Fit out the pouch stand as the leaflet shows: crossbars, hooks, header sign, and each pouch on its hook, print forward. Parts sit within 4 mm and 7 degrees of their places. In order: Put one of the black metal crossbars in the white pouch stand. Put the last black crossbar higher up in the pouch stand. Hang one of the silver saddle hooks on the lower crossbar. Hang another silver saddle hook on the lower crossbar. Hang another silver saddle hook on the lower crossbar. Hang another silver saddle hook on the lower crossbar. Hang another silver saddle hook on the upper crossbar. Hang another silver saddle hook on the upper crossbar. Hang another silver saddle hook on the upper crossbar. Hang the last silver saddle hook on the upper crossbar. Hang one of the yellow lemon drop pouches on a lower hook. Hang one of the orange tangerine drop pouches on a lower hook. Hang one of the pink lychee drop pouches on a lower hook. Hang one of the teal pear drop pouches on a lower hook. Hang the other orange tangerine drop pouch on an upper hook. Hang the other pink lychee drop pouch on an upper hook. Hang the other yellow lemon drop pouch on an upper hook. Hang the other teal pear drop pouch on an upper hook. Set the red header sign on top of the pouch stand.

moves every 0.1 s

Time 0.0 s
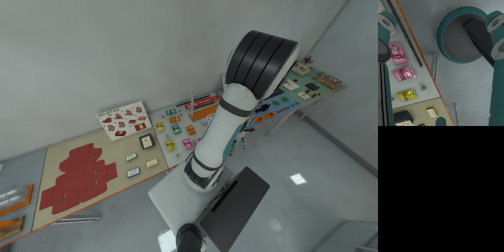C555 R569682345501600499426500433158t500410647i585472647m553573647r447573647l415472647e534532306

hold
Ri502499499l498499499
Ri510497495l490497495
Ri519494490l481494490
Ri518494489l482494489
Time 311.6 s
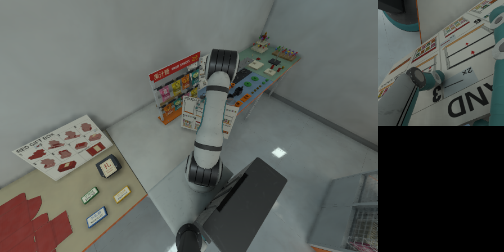C555 R539677413493596473524528593000t500494645i590470645m506507647r495507647l400467640e528557348

R491498501500474500500
R492498501500474500500t500520485i499501500m486482484r514482484
R492498501500475500500
R493498502500476500500
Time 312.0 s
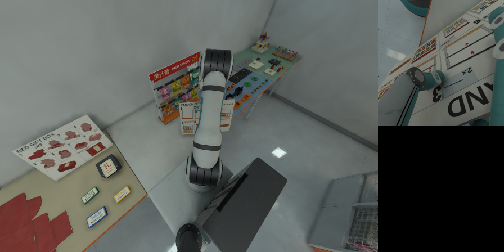C555 R536677414503596473486528595000t500494645i589471645m506507647r495507647l400467640e523557349

R495498503500477500500
R496498504500478500500
R496498504500479500500
R497498504501481500500
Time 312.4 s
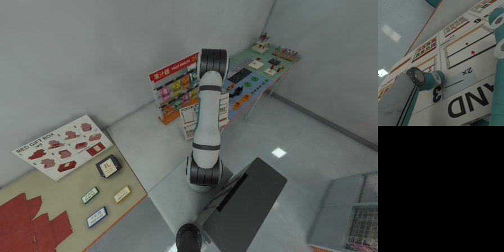C555 R535677416511596475459528587000t500494645i589471645m506507647r495507647l400467640e520557349

R497498503501483500500
R498498503500485500500
R499498502500488500500
R499499502500491500500
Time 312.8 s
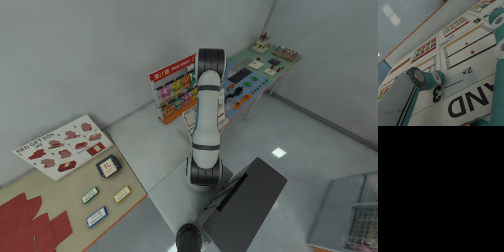C555 R534677418517596479438527573000t500494645i589471645m506507647r495507647l400467640e519557349

R499502500
R499506500
R497508502
R494508506
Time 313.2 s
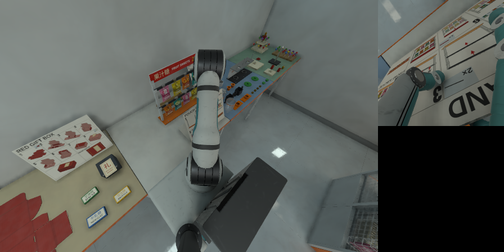C555 R533679419518596479435528571000t500494645i589471645m506507647r495507647l400467640e518558351

R490508509
R488508510
R489507510
R493506507t500512492m491490492r508489492
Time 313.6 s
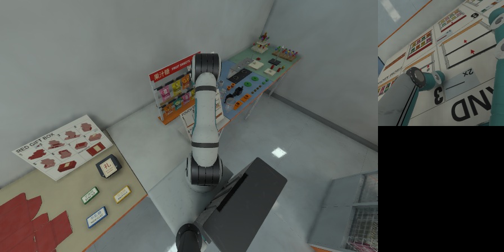C555 R529684424518596479435528571000t500495645i589471645m506507647r494507648l400467640e516563355

R497503502t500501499m499499499r501499499
Rt500499500m501500500r500500499
Rt500499500r500500499
Rt500499500m500499499
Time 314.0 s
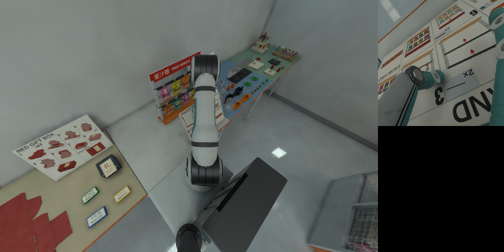C555 R528685425518596479435527571005t500493645i589471645m507510648r493509648l400467640e516564355

Rt500499500m500500499r500500499
Rt500495500m502503499r498502500
Rt500489501i511496494m504506499r496505499l494498495
Rt500487501i513496492m505507499r495507499l493498495
Rt500489501i513496492m505507499r495508499l493498494
